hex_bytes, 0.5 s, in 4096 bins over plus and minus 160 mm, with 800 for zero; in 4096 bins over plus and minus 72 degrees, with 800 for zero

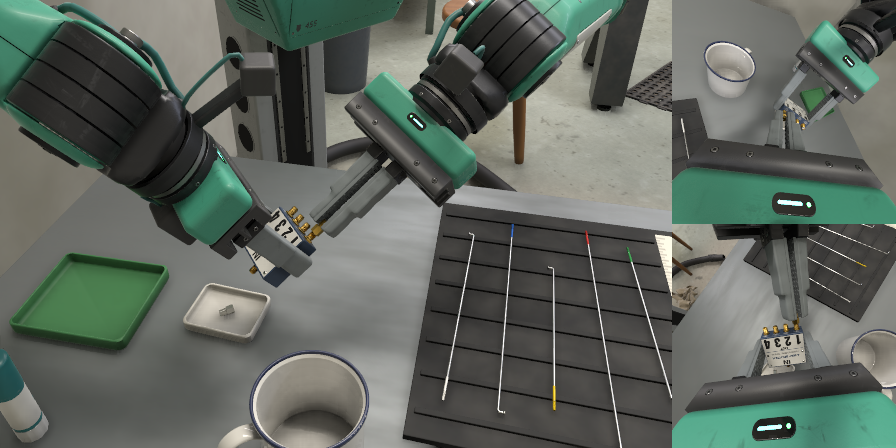R -56 337 393, 51 82 26, 46 0 -89, 54. L -10 311 393, -73 57 -38, -64 -37 67, 5. Camera 447, -1 63 78, 100 2 0

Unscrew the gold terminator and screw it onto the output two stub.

8008008008008008009927F98047C48018007DFFFF
